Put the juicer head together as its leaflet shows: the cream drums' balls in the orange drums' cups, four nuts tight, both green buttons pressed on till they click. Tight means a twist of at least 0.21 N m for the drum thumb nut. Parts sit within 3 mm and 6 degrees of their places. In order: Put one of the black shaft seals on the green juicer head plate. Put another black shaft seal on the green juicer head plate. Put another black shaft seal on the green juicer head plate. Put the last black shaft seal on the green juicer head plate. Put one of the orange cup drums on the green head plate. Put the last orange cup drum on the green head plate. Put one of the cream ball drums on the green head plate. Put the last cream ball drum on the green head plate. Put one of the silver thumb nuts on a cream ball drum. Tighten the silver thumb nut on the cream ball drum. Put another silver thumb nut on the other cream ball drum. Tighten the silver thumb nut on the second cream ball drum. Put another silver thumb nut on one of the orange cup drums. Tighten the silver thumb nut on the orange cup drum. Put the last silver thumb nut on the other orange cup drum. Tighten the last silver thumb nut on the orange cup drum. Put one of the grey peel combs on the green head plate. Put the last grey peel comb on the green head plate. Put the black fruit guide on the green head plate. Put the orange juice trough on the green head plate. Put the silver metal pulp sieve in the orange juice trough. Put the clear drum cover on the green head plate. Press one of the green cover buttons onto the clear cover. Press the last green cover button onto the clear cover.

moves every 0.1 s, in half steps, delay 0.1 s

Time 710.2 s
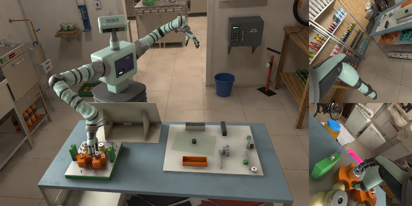C532 R399725499500600500487500401033t513518604i521566606m506561605e348649565 L556669720500600500422500562081t513510603i518411604m503411605e498657788

R520498474i500498500m500501500
R534498493
R539496492i500501500e526510485
R538498496t507504500e525506487
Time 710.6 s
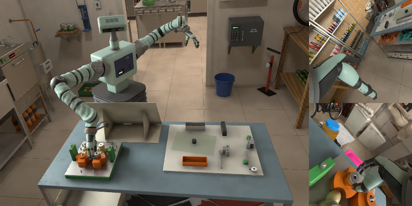C532 R401725494500600500487500401034t507514604i520560605m506561605e352652562 L556669720500600500422500562081t513510603i518411604m503411605e498657788

R530498523t508509500
R512498541
R482496527t500502500
R459496512
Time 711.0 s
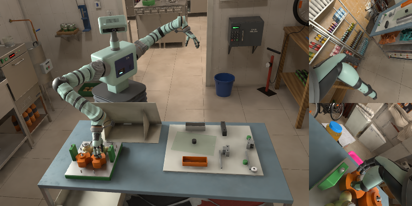C532 R407725498500600500487500401030t514518604i520561605m506562605e354652562 L556670720500600500422500562081t513510603i518411604m503411605e498657788

R448498513t498499500
R455498509m499493499
R471498481
R494496460i499493500m500499500
